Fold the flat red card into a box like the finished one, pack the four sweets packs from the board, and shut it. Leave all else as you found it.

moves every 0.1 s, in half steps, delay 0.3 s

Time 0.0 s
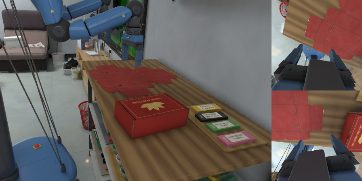C523 R496566488500600500562500421094e422531468 L451560583500600500562500421094e377522560

hold
B502500495
B508501481
B516501464
B523502449
B527502440
B528501438
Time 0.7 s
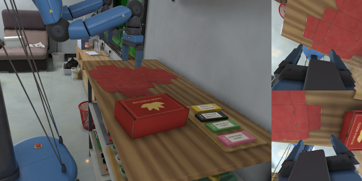C523 R497566482500600500557500418094e423531466 L457559579501600500557500418094e383522561

B526501441
B521501450
L494496497 B515501463
B508500481
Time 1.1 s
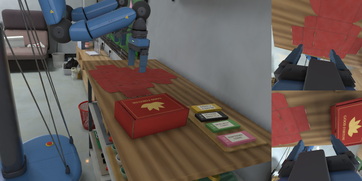C523 R503566466500600500543500410094e426531463 L480560569500600500543500410094e400522562

hold
R496496502
hold
hold
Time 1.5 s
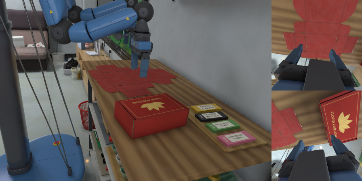C523 R504567456500600500535500406094e428531459 L490560560500600500535500406094e413522561

hold
hold
E509498
E529493
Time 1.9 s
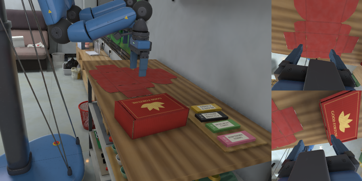C523 R503566456500600500535500406094e427531459 L489559560500600500535500406094e412522561

E549487
E554486
E540490
hold
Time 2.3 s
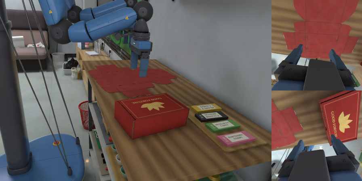C523 R504566456500600500535500406094e427531459 L490560560500600500535500406094e413522561

hold
hold
hold
hold
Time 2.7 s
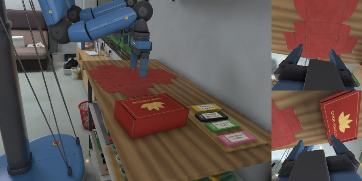C523 R504566456500600500535500406094e427531459 L490560560500600500535500406094e413522561

hold
R500500500 L500500500
R500510500e500510500 L500510500e500510500
R500524500e500524500 L500524500e500524500
R500530500e500534500 L500530500e500532500
R500524500e500528500 L500524500e500528500
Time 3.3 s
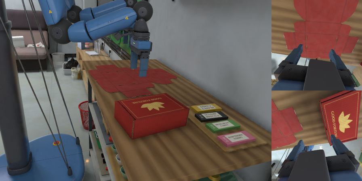C523 R504567456500600500535500406094e427532459 L490561560500600500535500406094e413523561

R500512500e500514500 L500512500
hold
hold
R498518540500498500460 L478524519500498500460
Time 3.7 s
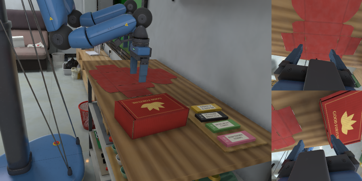C523 R504572456500600500535500406094e427537459 L490566560500600500535500406094e413528561

R499536578500494500460 L458548538500494500460
R497544595500494500460 L452558548500494500460
R499542596500494500500 L452556548500494500500
R499542594500494500500 L451558546500494500460
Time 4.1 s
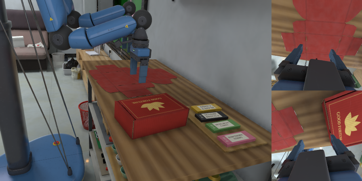C523 R504576464500600500537500407094e426537461 L485571564500600500537500407094e408531562

R500542592501494498460 L454558545500494500460
R501542590503494499460 L454556545500492500460
R500544592502494501460 L454556545502492501460
R500544592502494501460 L454558543502494501460
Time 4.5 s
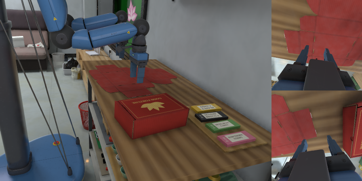C523 R504585483500600499540499408063e426537464 L476582573500600500540500408054e399534564

R500548585501494498500 L460562538500496500500
R499556559501496498500 L473562526500498500460
R499562532 L489558511501498498465
R500550511502498501500 L497544501
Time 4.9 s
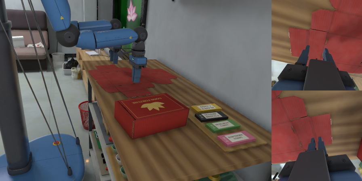C523 R503595502499600500544500410005e430536470 L466595583500600500545500411042e389537565

R501532503 L498528499
R501514498 L500512500
hold
hold
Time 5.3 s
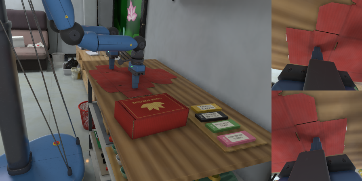C523 R503606509500600500546500411000e433534474 L464606585501600500546500411000e387537566

R490508492500508500500 L509510503499508502500
R480508486500516500500 L519510505499516502500
R472508483499518502500 L527512508500518500500
R474508484499518502500 L528512506500518500500
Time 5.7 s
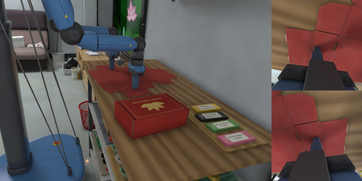C523 R503606509500600500546500411000e433534474 L464606585500600500545500411000e387537566

R483508489 L519510505
L512510502500504500500
hold
hold
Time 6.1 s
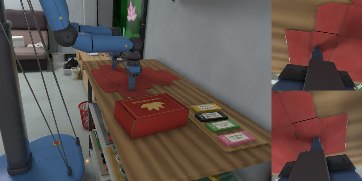C523 R498606506501600501534500406000e427536470 L468606587500600500534500406000e392536567

R513484499 L514486509
R530462499 L525464520
R559466501500498500500 L539468538500498500500
R576488503 L550486550500496500500
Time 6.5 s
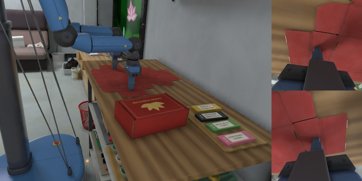C523 R499605506500600500534500406000e428536471 L469605587500600500533500406000e393536567

R584498504500496500500 L554496554500496500500
R582502503 L553502552
R561516503500498500500 L540516536500498500500
R535532504 L523530517
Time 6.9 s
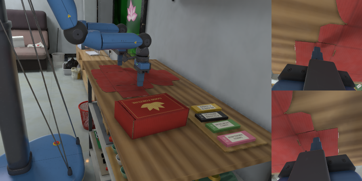C523 R514601506500600500535500407000e441531475 L480601597500600500535500406000e404532573

R514532503 L511530506
R502522501 L502522501
R498510499 L498512499
hold
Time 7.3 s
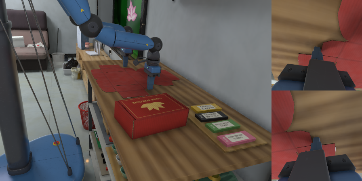C523 R523606507499600500536500407000e451526478 L486606603499600500536500407000e412527577

hold
R497504509 L500504494
R494502515500498500500 L502502488500498500500
R493500519500498500500 L504500484
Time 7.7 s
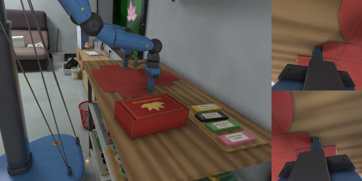C523 R524607507500600501536500407000e453524479 L486607603500600500536500407000e414526577

R495498513 L505498487
R497486509 L503486491
R497470509 L504472489
R493462514 L504462484
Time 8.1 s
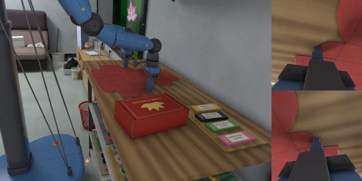C523 R523607510500600500537500407000e453525480 L487607601500600500537500407000e414526576

R491460518 L505458481
R488460526 L510460474
R488466526 L510466474
R495486507 L503486493
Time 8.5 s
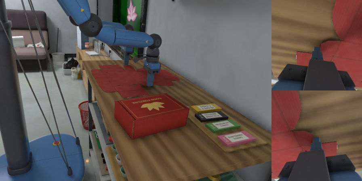C523 R523601511500600499537499407000e451525480 L487600600500600501537501407000e413527575

R506510485 L494510515
R510538472 L490536526
R510552472 L488552526
R505544487 L493546514
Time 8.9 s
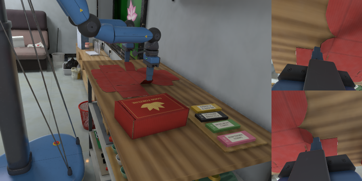C523 R522596512500600500537500407000e450526480 L488596598500600500537500407000e412528575

R499526502 L500528500
R497512509 L503510491
R497500509 L503498491
R495484509 L502484490
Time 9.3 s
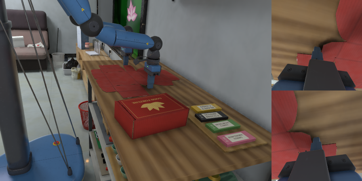C523 R523605509500600500537500407000e452525479 L486605602500600500537500407000e413527576

R494474511 L504474489
R493468514 L506468485
R490466520 L507466481
R490468526 L510468474
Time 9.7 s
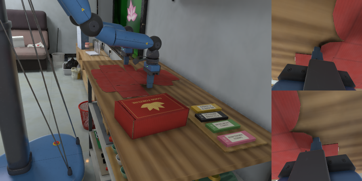C523 R523604511500600500537500407000e452525480 L487603600500600500537500407000e413527576

R488470532 L512470468
R482474542 L516476457
R479482552 L520482448
R477494556 L523494444
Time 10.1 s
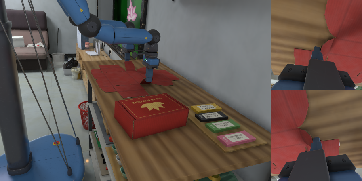C523 R520596517500600500537500407000e449526481 L489595594500600500537500407000e413527573

R480506554 L522504446
R480520552 L521518448
R482532549 L520532452
R483542539 L515544461
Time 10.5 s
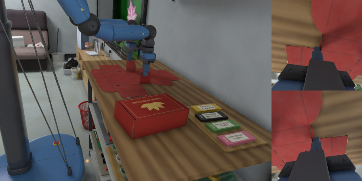C523 R516594527500600500537500407000e448526485 L493593584500600500537500407000e415527570

R490546528 L510546472
R494534515 L506534483
R499512504 L501512496
R506474485 L494474515
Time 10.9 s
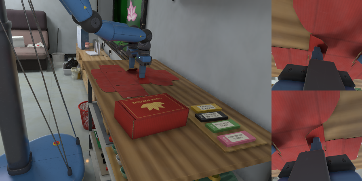C523 R512603537500600500537500407000e450522492 L497602574500600500537500407000e420523566

R514442463 L484442537
R524446434 L472446564
R524468413 L457468580
R488488412 L432488556
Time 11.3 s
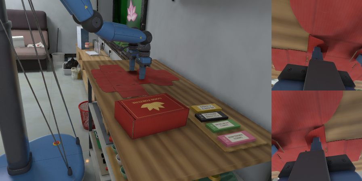C523 R514598534500600500537500407000e449524489 L497598577500600500537500407000e418525567

R443500423 L408500517
R420504428 L392504498
R416504428 L389506495
R415512430 L391512494
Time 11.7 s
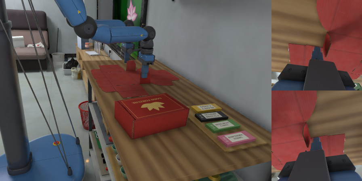C523 R513594518500600500537500407000e445528481 L485594588500600500537499407000e410529570

R418520433 L396520493
R421530436 L400530493
R422536439 L404536490
R428534446 L410534490
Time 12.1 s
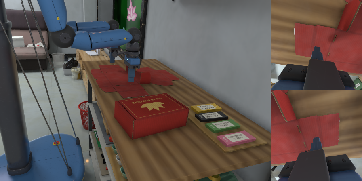C523 R495596503500600500537500407000e425537469 L461596587501600500537500407000e387537566

R436528453 L422528490
R464518472 L455518496
L485506499
hold
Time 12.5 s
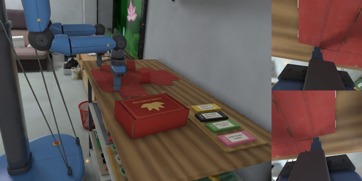C523 R479603490500600500537500407000e407539460 L441603585500600500537500407000e367539561

hold
R499500502
L498500499
hold
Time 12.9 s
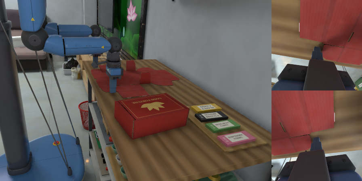C523 R476605488500600500537500407000e402539458 L437605584500600500537500407000e362539559

hold
hold
R500500500 L498500499
hold
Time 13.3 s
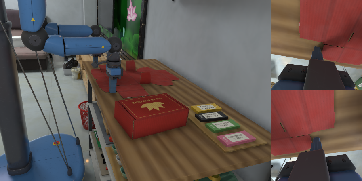C523 R476605488500600500537500407000e402539458 L437605584500600500537500407000e362539559

R498498499
hold
hold
R497508503 L501508496
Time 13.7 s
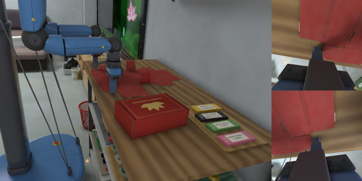C523 R476605488500600500537500407000e402539458 L437605584500600500537500407000e361539559

R495514507 L503514491
R494512511 L502510488
R496504511 L502504488
R496500511 L504502489
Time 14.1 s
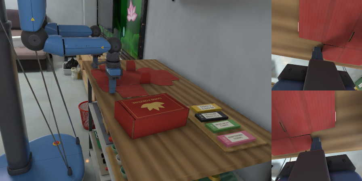C523 R475606488500600500537500407000e401539458 L437606583500600500537500407000e362539559

R497498509 L504498489
R497486507 L503486491
R497472509 L506472489
R493462514 L507462486
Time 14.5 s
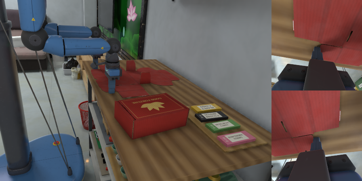C523 R474607490500600500537500407000e401539458 L438607581500600500537500407000e361539559

R491460518 L507460481
R491460524 L509460476
R490466526 L510466474
R497486507 L503486491
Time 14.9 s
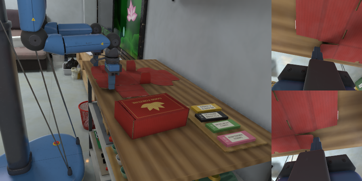C523 R473600491501600499537499407000e401539457 L438600580500600501537501407000e361539559

R506510485 L494510515
R512536473 L490536528
R510552472 L488554527
R505546487 L493546512
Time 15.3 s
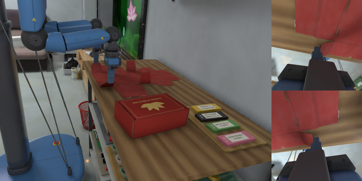C523 R473596493500600500537500407000e401539457 L439596579500600500537500407000e361539559

R499528502 L501528498
R497510507 L505512491
R497498509 L503500491
R497486509 L503484491
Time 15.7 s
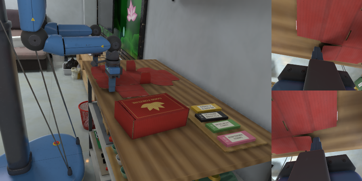C523 R474605490500600500537500407000e401539458 L437605582500600500537500407000e361539559

R494474511 L504472489
R493468514 L506468485
R490466520 L507466481
R490468526 L509466476
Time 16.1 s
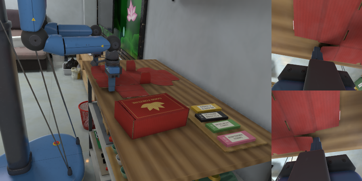C523 R473603492500600500537500407000e401539458 L439602580500600500537500407000e361539559

R488470532 L512468468
R484474543 L516476457
R480482552 L521482448
R480494554 L523494444
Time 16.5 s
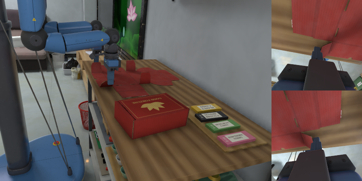C523 R472596496500600500537500407000e401539457 L440596575500600500537500407000e361539560

R478504554 L522506446
R479518552 L521520448
R482532549 L520532452
R485544539 L515542461
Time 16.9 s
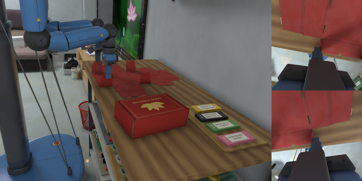C523 R467594509500600500537500407000e405539458 L445594563500600500537500407000e365539561

R490546528 L510546472
R494534515 L506534485
R499512504 L501512496
R506474485 L494472515
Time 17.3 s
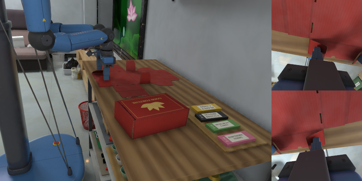C523 R463601517500600500537500407000e407539460 L448601555500600500537500407000e368539561

R514442463 L486442537
R524448434 L474448565
R531468418500498500500 L469468582
R523488432498484499500 L498486574
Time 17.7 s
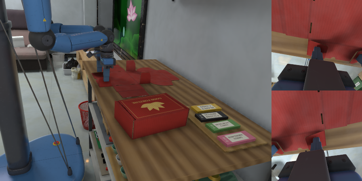C523 R464600516500600500537500407000e407539460 L448600556500600500537500407000e369539561

R515498459498470499500 L533498555
R513504471498464499500 L556504538500500500500
R512504473500462500500 L566506524496500499500
R509504476500462500500 L567506508493500497500
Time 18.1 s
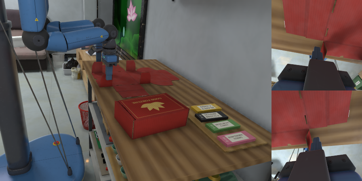C523 R469594501500600500545500411000e403539457 L446594571501600499537499407000e365539561

R506504479500464500540 L567504493489500496500
R503504480498464499540 L564504483488500493500
R504502482498462499540 L564506477488500493500
R502502488500462500540 L558506464485500494500
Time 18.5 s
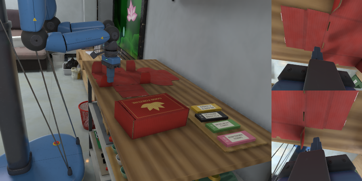C523 R472595496500600501568500427000e401539457 L460595575502600495537495407000e379539563

R503504493500464500540 L550504452483500494500
R500504494500464500540 L541504443482500491500
R500502496500464500540 L534502438482500491500
R499502497500462500540 L530502437483500494500
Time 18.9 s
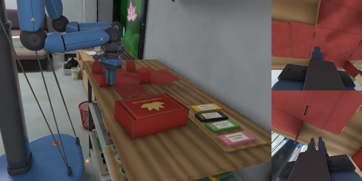C523 R472596493500600500588500452029e400539457 L475597567506598483536481409000e392536565

R498502499500462500530 L530502437483500494500
R497502501500464500500 L531504435482500491500
R496504505500464500500 L531504435482500491500
R494504511500462500500 L532506437483500494500
